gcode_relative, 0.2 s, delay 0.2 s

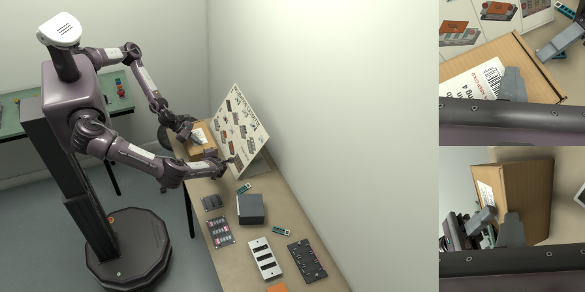R 527 -41 946, -1 88 -47, 0 -47 -88, 0. L 518 29 959, 64 -43 -64, -56 -83 0, 0. Base. Camera 227 -1103 2236, 22 63 -75, 94 -33 0

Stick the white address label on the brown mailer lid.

T1 G91 G1 X-3.9 Y-18.0 Z16.1 A0.0 B0.0 C0.0 S28.0
T2 G91 G1 X-0.5 Y3.2 Z18.7 A-0.1 B-0.1 C0.1 S11.0
